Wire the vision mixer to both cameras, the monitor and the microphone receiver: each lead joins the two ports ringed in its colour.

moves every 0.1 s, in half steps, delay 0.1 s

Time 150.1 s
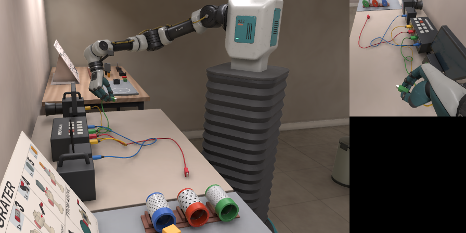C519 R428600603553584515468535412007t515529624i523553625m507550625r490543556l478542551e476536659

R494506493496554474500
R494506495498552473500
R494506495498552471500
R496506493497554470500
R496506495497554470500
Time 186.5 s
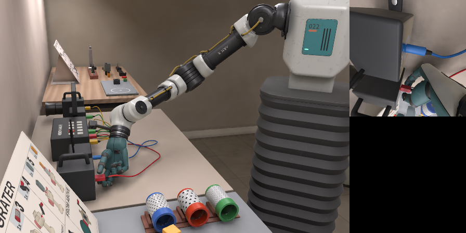C519 R448615450479509403511599507022t512527624i517564626m506565625r490542558l478540552e515560545

R521492529514498504500t502501500i503501499m500502500r500500502l500500502
R530486537516498506500i503500500m500502501r500500502l501500502
R536474537517490507500i503500500m500500501r500500502
R543464531517482507500m500499500r500500502
R538464522514480504500r500500502l500500502
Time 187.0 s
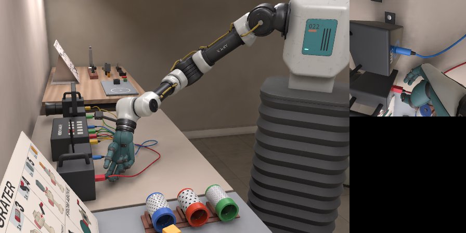C519 R453613457481521404506598521026t515527624i523567626m506568626r490541562l479539557e514554555

R529472514509484502500r500500502
R514484506504490501500r500500502l500500502
R506490500
Rr500499501
hold
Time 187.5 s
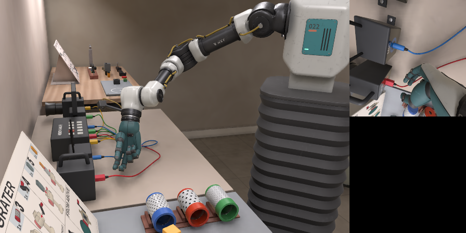C519 R459608461491528404501596528025t515527624i524567626m506567625r490541565l479539559e509543561

R502498499
R504496501503498503500
R509490502511494507500
R518480503525488513500
R528472504537480520500
R535468506545478526500
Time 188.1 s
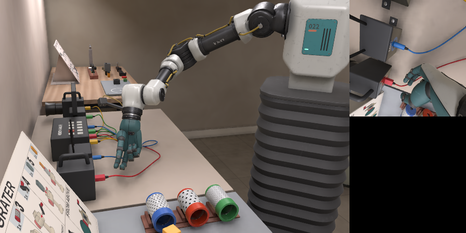C519 R460607461494535406496594535025t515527624i524567626m506567625r490540566l479539560e509542561

R539466505550480529500
R541464504551484531500
R541462504552488533500
R539468503545492530500
R532476501534496523500
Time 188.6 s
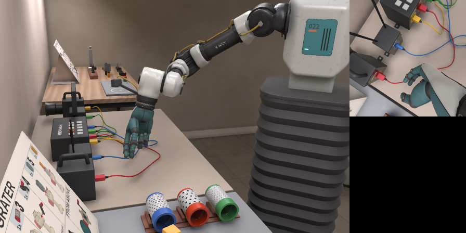C519 R469601464494569428468567566025t515527624i524567626m506567625r490540566l479539560e513552555

R522486498521498515500
R512492498511498507500
hold
hold
hold
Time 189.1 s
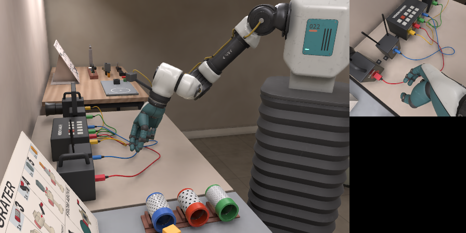C519 R473598465487579440459551576025t515527624i524567626m506567625r490540566l479539560e523567545

hold
hold
R503498497
R503498495
hold
hold
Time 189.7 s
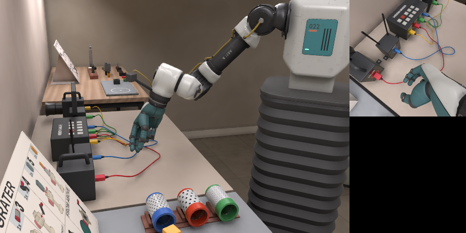C519 R473598464487579440459551576025t515527624i524567626m506567625r490540566l479539560e523567545

R502498499
hold
hold
hold
hold
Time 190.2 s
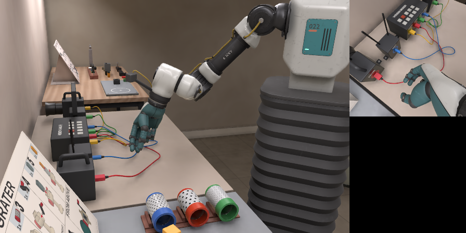C519 R473598464487579440459551576025t515527624i524567626m506567625r490540566l479539560e523567544

hold
hold
hold
hold
hold
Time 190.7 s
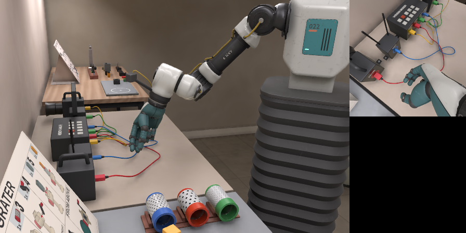C519 R473598464487579440459551576025t515527624i524567626m506567625r490540566l479539560e523567544

done
